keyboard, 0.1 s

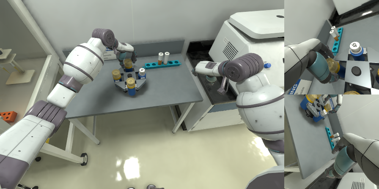R 327 533 471, 31 90 30, -69 0 72, 42, tips 21 16 153, 21 100 155, 8 55 93. L -93 595 662, 0 100 0, -73 0 -68, 60, tips 22 -17 153, 34 -97 155, 8 -98 155. Base. Camera 1500, 0 83 56, 100 0 0

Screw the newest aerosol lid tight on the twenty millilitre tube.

L> d1 q10 z4
